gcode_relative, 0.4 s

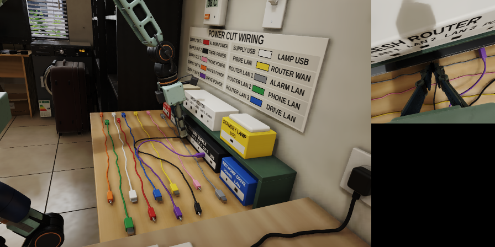R 612 103 786, 32 0 -95, 0 -100 0, 11. Camera 307 -653 1129, 36 86 -36, 93 -36 8

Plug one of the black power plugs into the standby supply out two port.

G91 G1 X3.5 Y0.1 Z0.0 A0.0 B0.0 C0.0 S0.0
